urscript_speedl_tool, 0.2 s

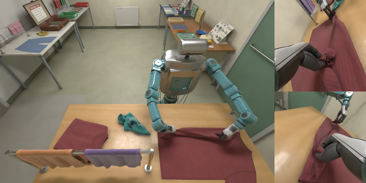R 245 941 465, 1 98 21, 100 0 -7, 0, tips 16 41 122, 21 57 124, 4 56 124. L 632 911 408, 0 100 0, 86 0 51, 1, tips 16 -42 122, 21 -58 125, 4 -58 124. Base. Camera 1793, 0 72 70, 100 1 0

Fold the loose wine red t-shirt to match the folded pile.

speedl(in_tool([0.035, -0.001, -0.026, 0.01, 0.09, 0.00]), a=5) # right
rq_move(255) # right
set_thumb([0.000, 0.000, 0.000]) # right
set_index([0.000, 0.000, 0.000]) # right
set_middle([0.000, 0.000, 0.000]) # right
speedl(in_tool([0.041, 0.025, -0.053, 0.01, 0.12, 0.04]), a=5) # left
rq_move(255) # left
set_thumb([0.000, 0.000, 0.000]) # left
set_index([0.000, 0.000, 0.000]) # left
set_middle([0.000, 0.000, 0.000]) # left
set_base([0.000, 0.000, 0.00])
